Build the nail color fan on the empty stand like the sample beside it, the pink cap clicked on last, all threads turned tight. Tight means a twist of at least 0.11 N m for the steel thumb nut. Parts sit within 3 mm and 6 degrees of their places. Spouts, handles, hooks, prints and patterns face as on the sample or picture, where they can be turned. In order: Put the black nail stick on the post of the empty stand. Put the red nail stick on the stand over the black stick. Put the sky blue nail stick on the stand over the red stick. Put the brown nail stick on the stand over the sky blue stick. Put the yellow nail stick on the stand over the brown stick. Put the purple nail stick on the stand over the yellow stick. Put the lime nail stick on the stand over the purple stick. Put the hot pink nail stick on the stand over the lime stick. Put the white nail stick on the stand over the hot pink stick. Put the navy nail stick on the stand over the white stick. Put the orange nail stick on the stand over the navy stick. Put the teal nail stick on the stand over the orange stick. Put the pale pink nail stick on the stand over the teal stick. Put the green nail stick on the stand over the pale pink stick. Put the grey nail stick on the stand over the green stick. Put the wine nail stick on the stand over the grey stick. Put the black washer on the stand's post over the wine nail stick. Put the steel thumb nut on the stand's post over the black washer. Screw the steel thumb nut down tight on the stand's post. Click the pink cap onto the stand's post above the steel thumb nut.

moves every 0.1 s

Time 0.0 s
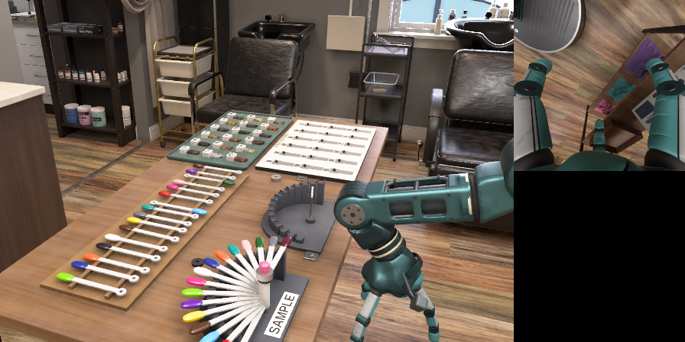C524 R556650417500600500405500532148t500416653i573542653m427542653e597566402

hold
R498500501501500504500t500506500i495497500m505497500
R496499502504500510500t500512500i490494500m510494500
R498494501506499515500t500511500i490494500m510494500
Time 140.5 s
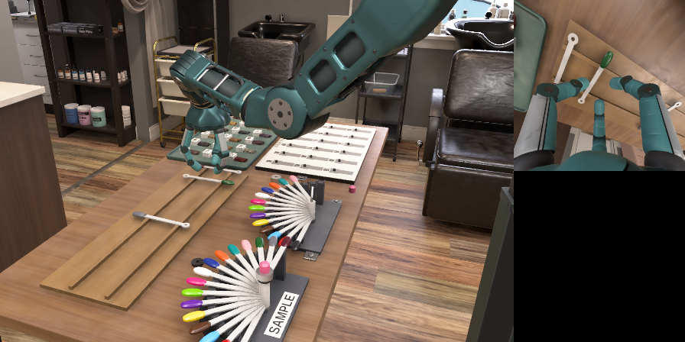C524 R470609502500600500466500406038t500473652i524514653m476514652e514555443

R490514506
R497510502501500500500
R500506500
hold
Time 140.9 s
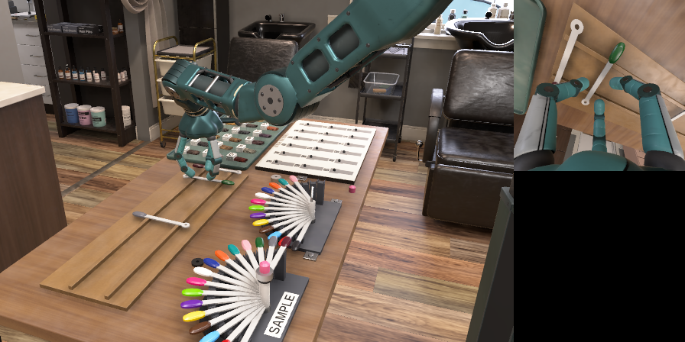C524 R467613504500600501466501406038t500473652i524514653m476514652e511552445

hold
hold
hold
R500505500t500504500i496498500m504498500
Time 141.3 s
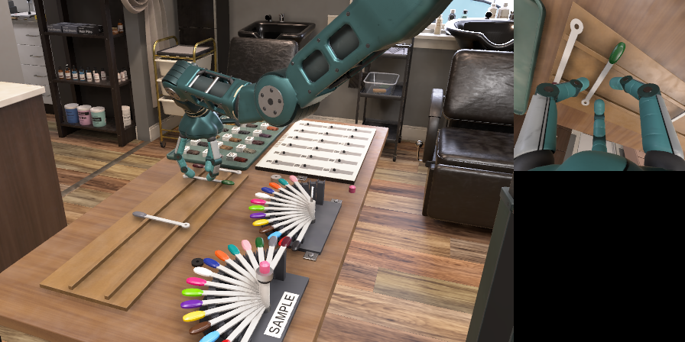C524 R467614504500600501466501406038t500473652i524514653m476514652e512552445

R500510500t500510500i491495500m508495500
R499511500t500512500i489494500m510494500
R499509501t500503500i498499500m503498500
R500506501t500504498i494496497m506496497
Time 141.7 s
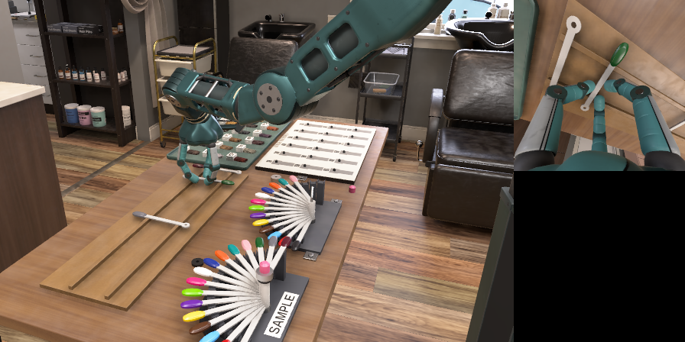C524 R467618504500600501466500406018t500483653i515509653m485509652e511551445

R501504500t500508497i490494495m510494496
Rt500509497i488493495m510494496
Rt500505498i495497498m504497498
Rt500506498i496498498m504498498
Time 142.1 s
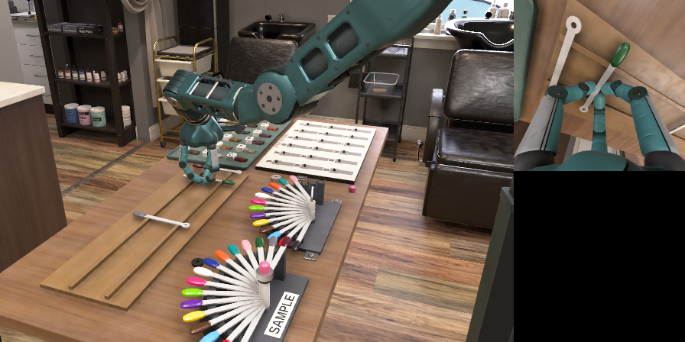C524 R467618504500600501466501406009t500484652i510506650m490506650e511551445

Rt500507497i495497498m504497498
R500500500t500508497i494496497m506496497
R500495500t500508496
R499488500499501502500m505496497
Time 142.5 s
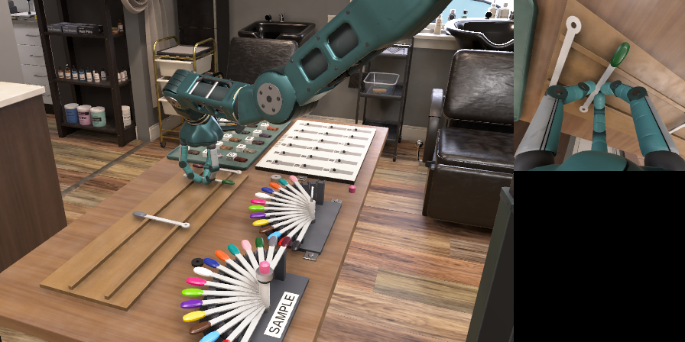C524 R467618504500600501466501406008t500484652i509505650m491505650e511551445

R497485502499511510500i494497496m505497497
R494486504499522519500
R492487509498532527500
R492487513497539532500
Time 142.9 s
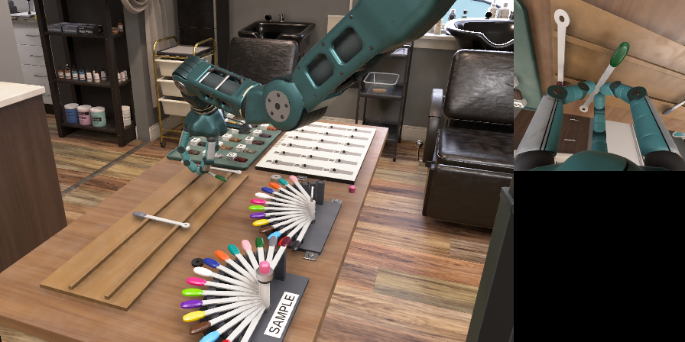C524 R464612506476597502443488419007t500484652i508505649m491505650e516555445

R495484517496542533500
R500481520496543533500i496498498
R506478522495543532500
R512478521493543530500
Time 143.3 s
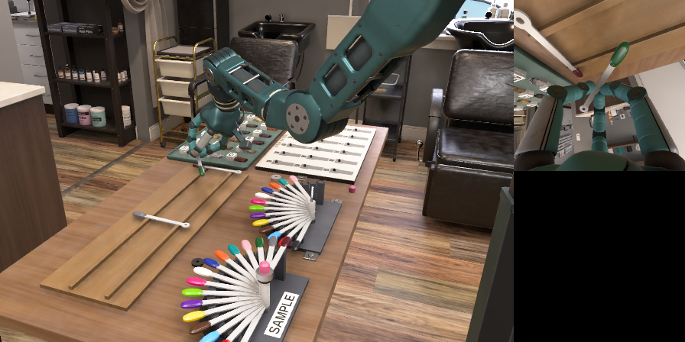C524 R462603515441577524421449466007t500484652i508505649m491505650e525561445

R520477521492544529500
R526478520491544529500
R532481517489543528500
R536484514488542527500
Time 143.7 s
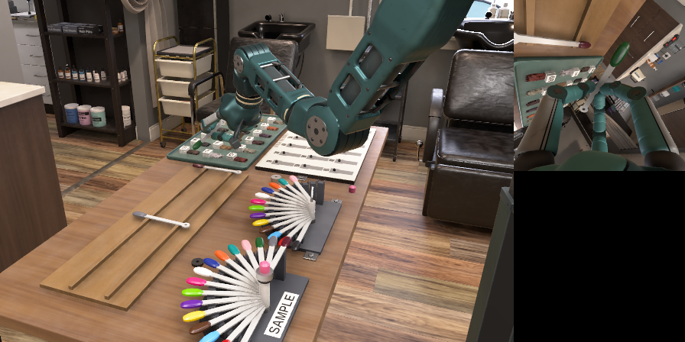C524 R473594524438556556445419521007t500484652i508505650m491505650e534566443

R541487509486542525500
R544490503484542525500
R545494497483542524500
R545498491481541523500
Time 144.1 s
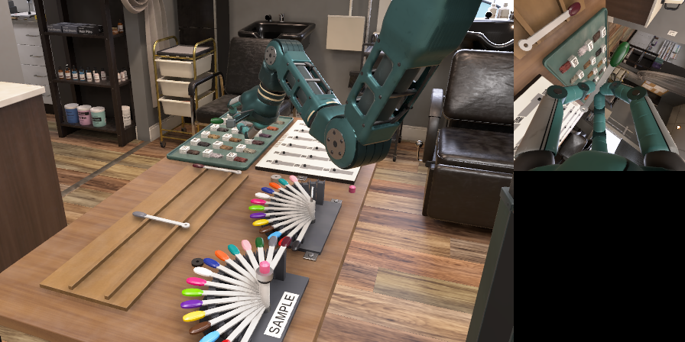C524 R491589526460552576501418557007t500484652i508505650m491505650e542570438

R545502484479540522500
R543504478477539521500
R539507470476537519500
R536508464474535518500
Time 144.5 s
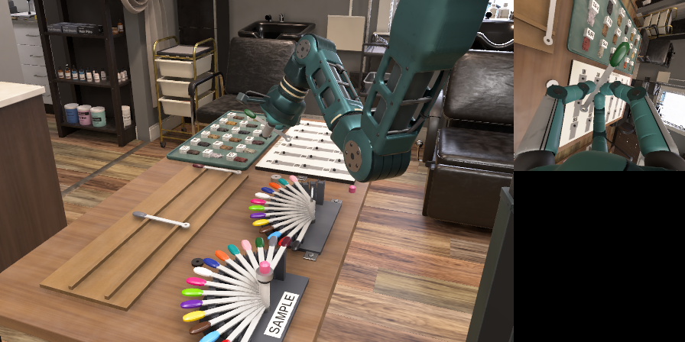C524 R510591517485569571558448563007t500484652i508505650m491505650e549573432

R531509458473534517500t500509496i497497498m504496497
R527508454472533516500i497497498m504496497
R522506449470531514500i497497498m504496497
R518504447469528513500i497497498m503496498
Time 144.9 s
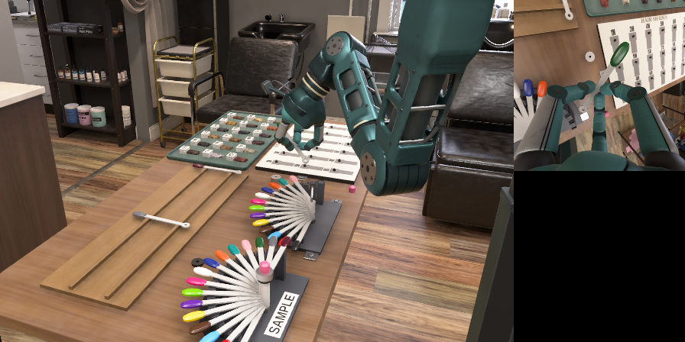C524 R522595497494590542591488539007t500484652i509505650m491505649e554576425

R513502446470526511500i497497498m503496498
R510501449471523509500i497497498m503496498
R506504461478516506500i497497499m503496498
R503508475487510504500i497497499m503496498
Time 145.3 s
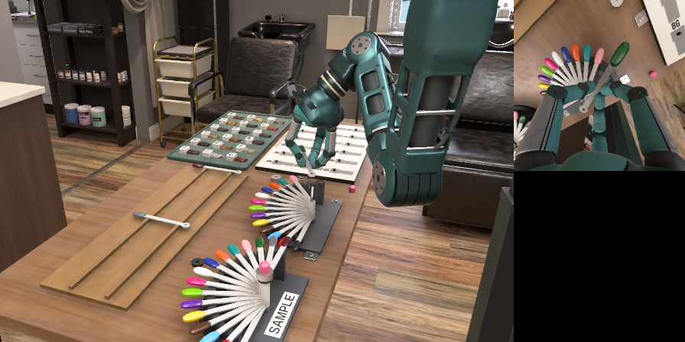C524 R527596475489599507599511509007t500484652i509505650m491505649e557578418

R501509489494505502500i496497498m503496498
R500508497i496496498m503496498
R500505500i496496497m503496497
R500503500i497497497m503496497
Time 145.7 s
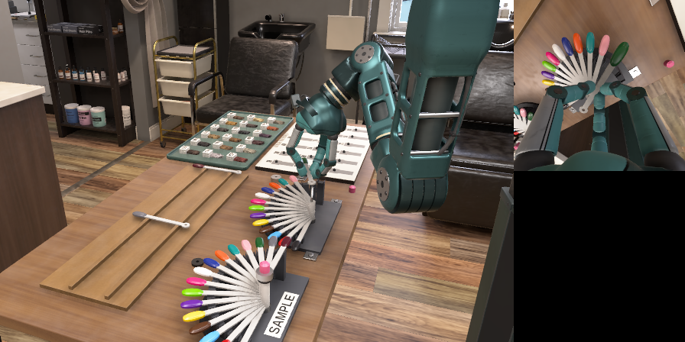C524 R527599472487599503599513503007t500484652i509505650m491505649e558578415

R500501501i497497498m503496498
Ri497497498m503496498
Ri497497498m503496498
Ri497496498m503496498
Ri497496498m503496498
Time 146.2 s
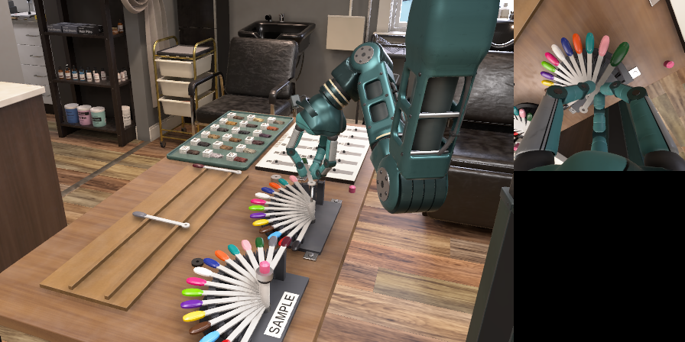C524 R527599472487599503599513504008t500484652i509505650m491505649e558578415

R500503500500499500500i497496498m503496498
R500506500500498501500i497496498m503496498
R501507500500498501500i497496498m503496498
R501505501i497496498m503496498
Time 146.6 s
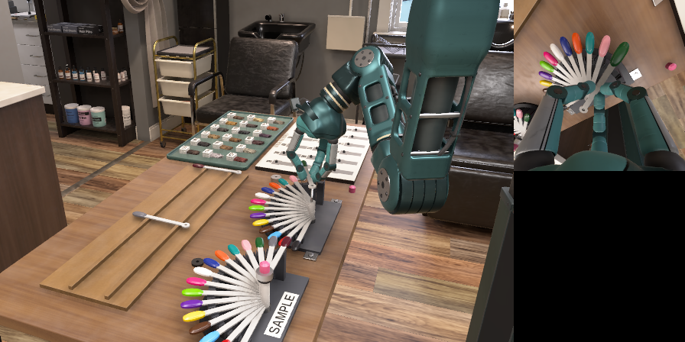C524 R527601473486599502599513506008t500484652i509505650m491505649e558578414

R500503501i497496498m503495498
R499502501i495497497
hold
R499500500
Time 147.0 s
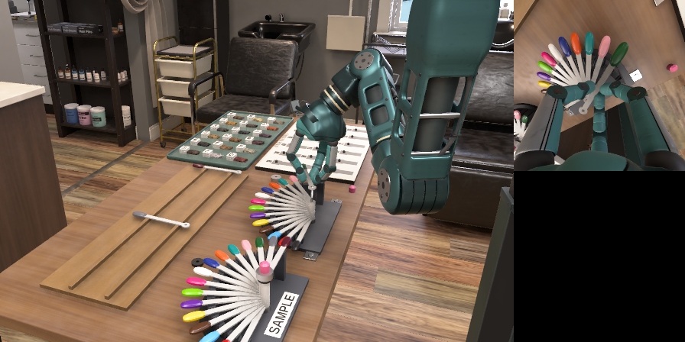C524 R527602473486599502599513506007t500484652i508505650m491505649e558578414

hold
R500500500
hold
hold
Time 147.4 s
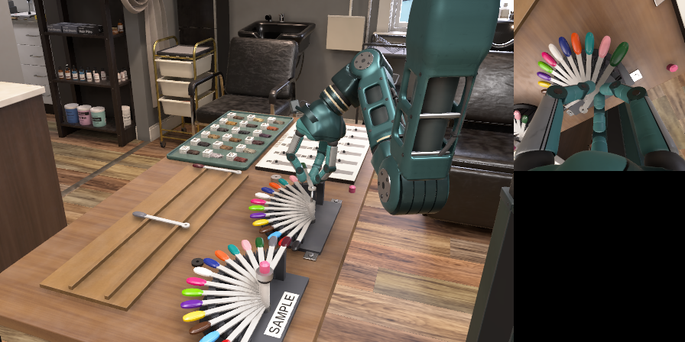C524 R527602473486599503599513506007t500484652i508505650m491505650e558578414

R500504500501500500500
R500508500502500499500
R500510500
R500510500502500500500
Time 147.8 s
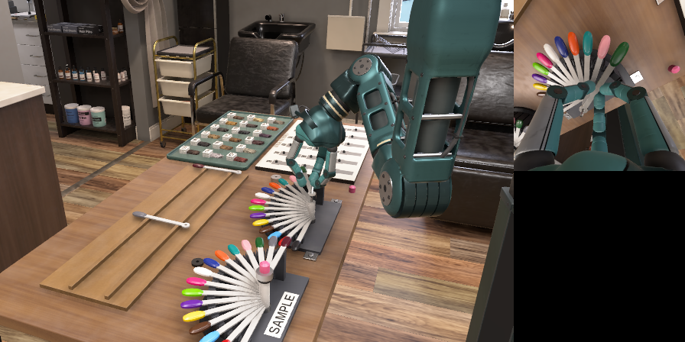C524 R527605473487599504599512506007t500484652i508505650m491505650e558578412

hold
hold
hold
R501500497t500504498i498499499m502499499
R501500494t500501500i499500500m501500500
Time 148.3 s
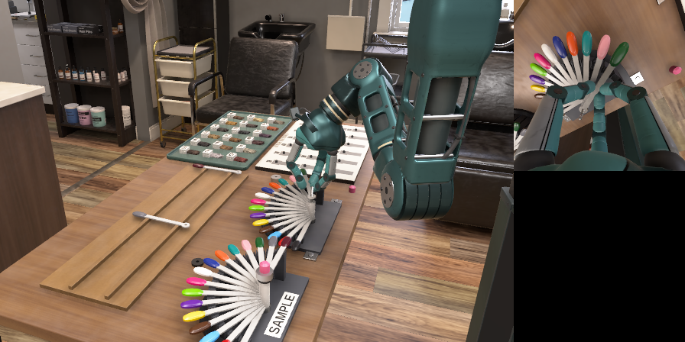C524 R527606472487599506599513506007t500484652i508505650m491505650e558578410

R501500495t500499500i501501500m499501500
Rt500499500i502501500m498501500
R500500498t500498499i502501500m497502500
Rt500498499i502501500m497502500
